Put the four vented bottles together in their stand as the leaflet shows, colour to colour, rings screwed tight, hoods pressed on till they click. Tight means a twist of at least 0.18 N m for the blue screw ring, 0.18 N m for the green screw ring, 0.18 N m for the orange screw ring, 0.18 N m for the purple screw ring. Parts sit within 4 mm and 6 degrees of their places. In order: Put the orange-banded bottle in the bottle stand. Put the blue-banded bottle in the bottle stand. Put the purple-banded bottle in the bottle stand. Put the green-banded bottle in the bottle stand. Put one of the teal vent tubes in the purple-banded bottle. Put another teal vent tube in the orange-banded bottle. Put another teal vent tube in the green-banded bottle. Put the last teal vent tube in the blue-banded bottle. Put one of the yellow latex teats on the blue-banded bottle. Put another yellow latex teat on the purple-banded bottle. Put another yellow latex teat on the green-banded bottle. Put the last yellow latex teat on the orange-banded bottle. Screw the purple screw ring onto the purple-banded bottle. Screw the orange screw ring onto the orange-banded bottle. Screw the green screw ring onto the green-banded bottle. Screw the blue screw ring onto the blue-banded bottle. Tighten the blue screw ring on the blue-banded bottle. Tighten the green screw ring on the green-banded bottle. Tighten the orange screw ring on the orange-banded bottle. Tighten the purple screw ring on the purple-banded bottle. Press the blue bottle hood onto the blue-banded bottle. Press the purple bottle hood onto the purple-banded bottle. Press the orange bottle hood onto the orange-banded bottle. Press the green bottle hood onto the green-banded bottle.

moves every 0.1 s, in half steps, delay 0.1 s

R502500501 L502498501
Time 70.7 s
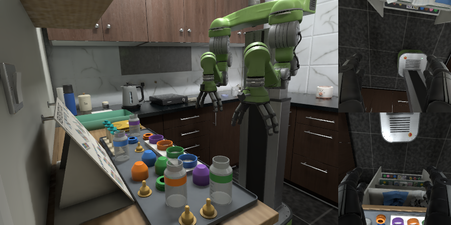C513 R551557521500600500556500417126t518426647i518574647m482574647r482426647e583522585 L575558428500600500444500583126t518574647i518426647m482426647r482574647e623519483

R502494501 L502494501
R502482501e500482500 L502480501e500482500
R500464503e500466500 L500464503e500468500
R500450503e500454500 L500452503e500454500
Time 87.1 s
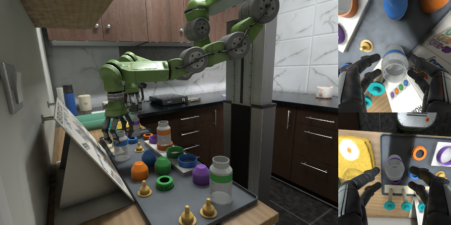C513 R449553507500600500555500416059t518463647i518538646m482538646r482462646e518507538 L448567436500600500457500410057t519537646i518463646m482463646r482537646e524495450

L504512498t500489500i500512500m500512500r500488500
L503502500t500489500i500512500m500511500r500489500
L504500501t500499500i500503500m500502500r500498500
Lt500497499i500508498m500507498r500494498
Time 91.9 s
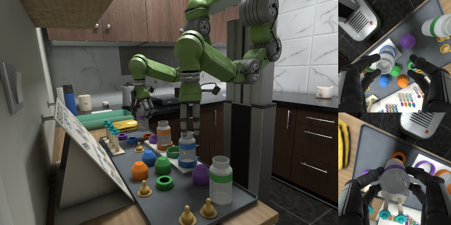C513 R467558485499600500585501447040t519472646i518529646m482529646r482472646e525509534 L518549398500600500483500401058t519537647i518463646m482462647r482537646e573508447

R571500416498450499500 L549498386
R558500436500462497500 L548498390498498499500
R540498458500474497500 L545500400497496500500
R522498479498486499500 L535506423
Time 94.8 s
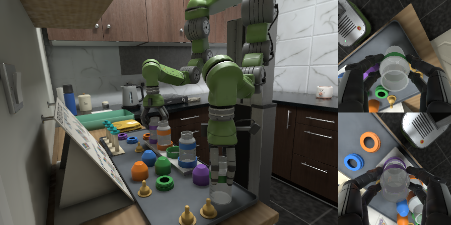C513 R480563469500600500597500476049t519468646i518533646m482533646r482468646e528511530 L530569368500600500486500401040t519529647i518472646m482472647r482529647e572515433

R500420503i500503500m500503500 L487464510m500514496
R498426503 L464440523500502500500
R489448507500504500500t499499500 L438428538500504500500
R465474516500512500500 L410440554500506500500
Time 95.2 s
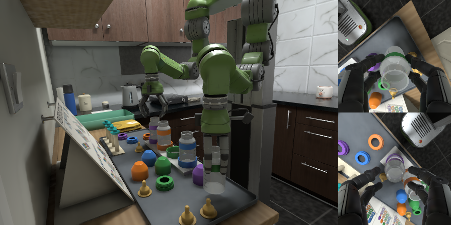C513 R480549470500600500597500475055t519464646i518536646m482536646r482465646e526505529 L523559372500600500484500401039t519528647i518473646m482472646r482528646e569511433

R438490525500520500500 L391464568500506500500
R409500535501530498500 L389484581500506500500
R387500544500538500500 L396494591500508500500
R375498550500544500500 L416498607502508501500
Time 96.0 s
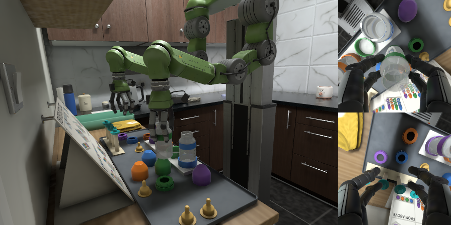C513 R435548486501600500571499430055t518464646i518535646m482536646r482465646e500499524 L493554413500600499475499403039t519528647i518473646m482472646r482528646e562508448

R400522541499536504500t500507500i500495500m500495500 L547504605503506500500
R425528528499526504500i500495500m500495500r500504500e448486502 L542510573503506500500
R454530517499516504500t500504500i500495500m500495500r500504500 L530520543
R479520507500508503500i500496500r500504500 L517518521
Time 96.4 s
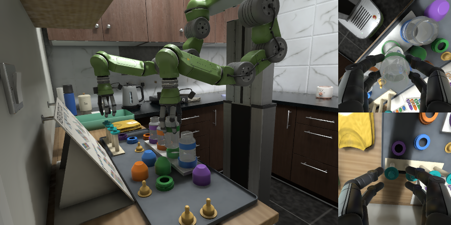C513 R417554493501600500555500417039t518472646i518528646m482528646r482470646e488496524 L501557431499600499471499404039t519528647i518473646m482472646r482528646e573511456

Rr500504500
Rt500502500i500497500m500497500 L506500499501500498500
R504500498499500502500t500506498i500492498m500492498r500507498
R503498500t500501500i500499500m500499500r500500501
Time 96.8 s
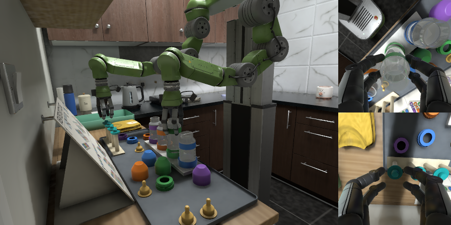C513 R417555492500600500555500416032t518476646i518524646m482524646r482474646e488497524 L501558431500600500471500404039t519528647i518473646m482472646r482528646e573511456

Rt500498501i500502501m500502501r500500501
Rm500504501
Rt500498500
Ri500501500
R504498498 L503500500
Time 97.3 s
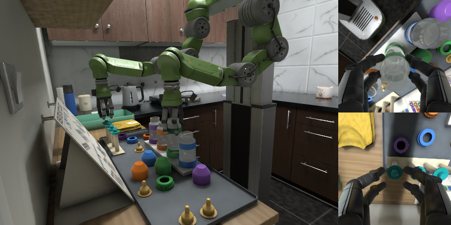C513 R417555492500600500555500416036t518474646i518526647m482526647r482474647e488497524 L501558431500600500471500404039t519528647i518473646m482472646r482528646e573511456

hold
hold
hold
R500512500 L503512500
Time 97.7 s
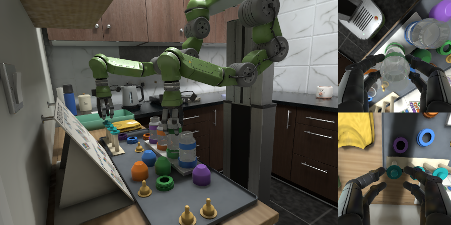C513 R417555492500600500555500416036t518474646i518526647m482526647r482474647e488497524 L501558431500600500471500404039t519528647i518473646m482472646r482528646e573511456

R498524499 L503524500
R498530499 L503530500
R500526500t500502500i500497500m500497500r500503500 L503528500
R502518501t500508500i500491500m500492500r500509500 L503520500
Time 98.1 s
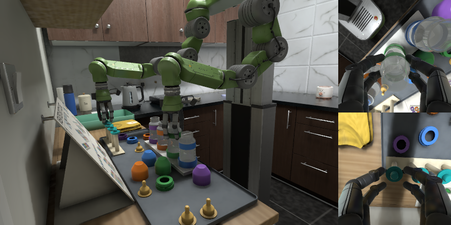C513 R417560492500600500555500416035t518474646i518525647m482525647r482474647e487498524 L502564431500600500471500404039t519528647i518473646m482472646r482528646e574514456

R504510501t500511500i500488500m500488500r500512500 L502512501t499493498i500509498m500509498r500490498
Rt500511500i500489500m500489500r500511500 L502506501t500498499i500503499m500503499r500497499
Rt500502499i500495498m500496498r500504498 Lt500501500i500499500m500499500r500501500
R502502501t500503498i500492496m500493497r500508496 L503502500t500501500i500499500m500499500r500501500
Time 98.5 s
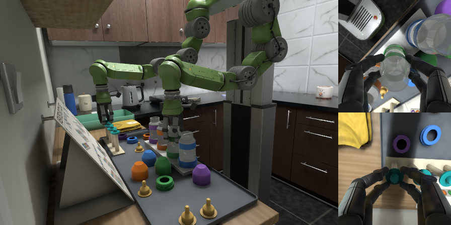C513 R417561492500600500555500416019t518482647i518518648m482517647r482482648e487499524 L502565431500600500471500404041t519529646i518472646m482471646r482529646e574514456

L503500500t500502500i500498500m500498500r500502500
Ri500494497m500495498r500506497 L500486500t500502500i500498500m500498500r500502500
R504500501t500505499i500493498m500494498r500507498 L500468500t500506500i500495500m500495500r500506500
R503488502t500506498i500491497m500492497r500509497 L502440501i500494500m500494500r500506500
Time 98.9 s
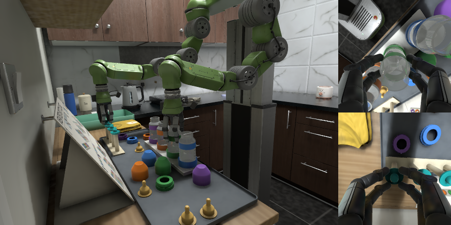C513 R417561492500600500555500416016t518483646i518516645m482515645r482484645e487499524 L502563431500600500471500404047t519532647i518469646m482469646r482532646e574513456

R503468502t500506498i500490497m500491497r500510497 L502422501t499504500r500504500
R502430501t500506498i500489496m500490496r500512496 L504426498m500498500
R504400501t500505499i500490497m500492497r500511497 L505446491500498500500
R507384498t500506498i500489496m500490497r500512496 L509472469500492500500
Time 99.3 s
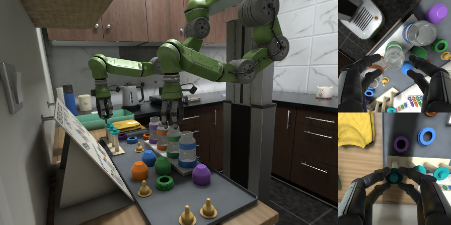C513 R417549492500600500555500416013t519485645i518515646m482514645r482484646e487495524 L502549430500600500472500404055t518536646i518464646m482464646r482536646e572506456

R515386494t500507498i500488496m500489496r500514495 L513488441500486500500e485500481
R537410485t500507497i500487495 L519498408501478498500
R564440476501502498500m500489495r500515494 L521500385500472500500
R597472467t499507497 L524500372500468500500
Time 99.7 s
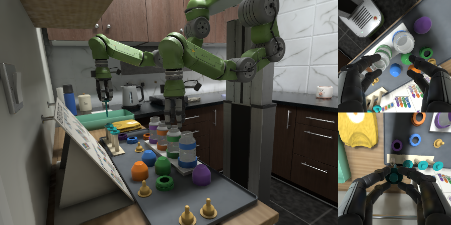C513 R423531489499600499554500416013t519485645i518514646m482513645r482483646e491488523 L505548413500600501486501401055t518536646i518464646m482464646r482536646e569506450

R619490458501502498500e577512499 L525500370497468500500
R633498454e583512501 L527502368497468500500
R634498455e582510506 L527510368497468500500
R634500455500502497500 L524534369497468500500
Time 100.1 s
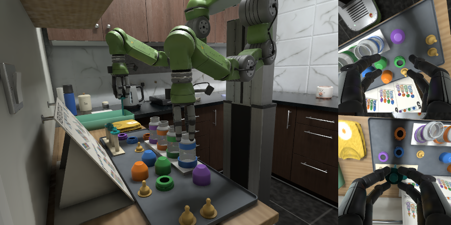C513 R449529480498600500554501416012t519485645i518514646m482513645r482483646e509491524 L510549385500600501509501400055t518536646i518464646m482464646r482536646e564504437

R630502454 L522562370497468500500t500497500i500502500m500502500r500497500
R620502457501502496500 L521584379496470502500t500492500i500508500m500508500r500492500
R608502462 L518592395496474502500t500488500i500512500m500512500r500488500
R581500474 L515574425494482501500t500488500i500512500m500512500r500488500
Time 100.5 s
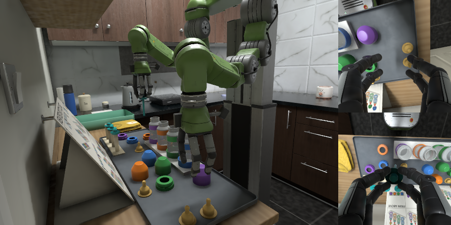C513 R474529471499600500552500415012t519485645i518514646m482513645r482483646e522494526 L514565360501600502530502405042t518529647i518470646m482471646r482529647e560505421

R552500485 L510546455494488501500t500499500i500501500m500501500r500498500
R525500497 L505520481t500495499i500506499m500506499r500493499
Rt499503499i500492497m500493498r500510497 Lt500498500i500501500m500502500r500498500
R502500504 Lt500496500i500504500m500504500r500496500
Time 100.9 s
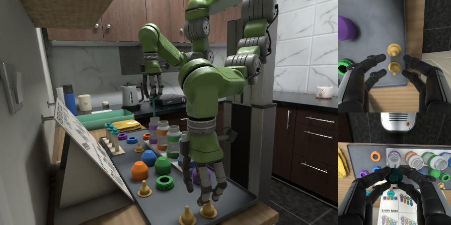C513 R480529469500600500552500415013t519485645i518514646m482513645r482483646e525494527 L516571353500600501535501406028t518522646i518477646m482478646r482522646e559505417

Rr500510496 L499500504t500501500i500499500m500500501r500500501
R502502501 Lt500496499i500506499m500506499r500493499
R503520500500502500500 Lt501500500i500500501m500499500r500499500
R503540500 Lt500496499i500505499m500505498r500495498
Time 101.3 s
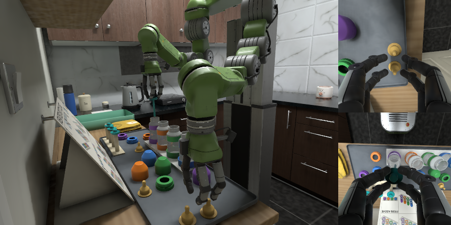C513 R480531469500600500552500414013t519485646i518514646m482513645r482483647e525495526 L516572353500600500535500406023t518519646i518480646m482481646r482518646e559505417

R503558502500500500500e506534505 Lt500501501i500500501m500499501r500502501
R502566504 Lt500499500i500503500m500503500r500498500
R502568504 Lt500501501i500499501m500499501r500503501
R500560503t499505498i500490496m500491497r500513495
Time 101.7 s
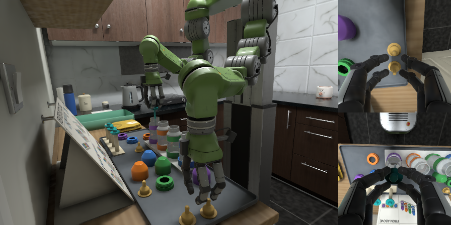C513 R481544469500600500552500414013t519485646i518514646m482513645r482483647e526503528 L516572353500600500535500406022t519519646i518481646m482482646r482518646e559506417

R500544503t499506497i500488495m500490496r500514494 Lr500502500
R500528503t499507497m500489495r500515494
R500514503t499505498i500490496m500491496r500513495
R502508504t499503499i500492497m500494498r500510496
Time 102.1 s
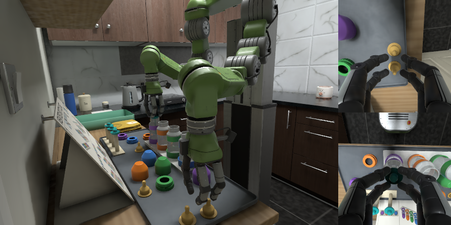C513 R481552469500600500552500414013t519485645i518514646m482513645r482483647e526508528 L516572353500600500535500406023t519520647i518480647m482481646r482520646e559506417

R502506504t499500499i500497498m500498498r500506497
Rt499494500i500505500m500506500r500498499
Rt499490501i500510501m500511501r500492500
R500500503t500490502i500511501m500511502r500491501
